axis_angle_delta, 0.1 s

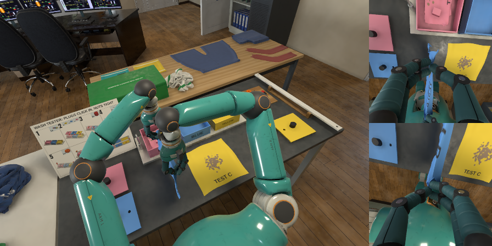R 335 -3 260, -7 6 -100, 25 -97 -8, 0, tips 0 -6 144, 12 6 145, -12 3 144. L 529 -1 261, 4 0 -100, 1 -100 0, 0, tips 0 6 143, 12 -7 145, -12 -6 145. Base. Camera -13 68 850, 66 -24 -71, -42 -90 -9

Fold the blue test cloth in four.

right position: 0.0 -2.4 0.0; rotation: -0.93 0.36 0.09 0.3; thumb: 0.0 0.7 -0.3; index: 0.0 -0.6 -0.2; middle: 0.0 -0.3 -0.1
left position: 0.0 -2.4 0.0; rotation: -0.54 -0.83 -0.16 0.1; thumb: 0.0 -0.5 -0.2; index: 0.0 0.4 -0.1; middle: 0.0 0.4 -0.2
base: 0.0 0.0 0.0
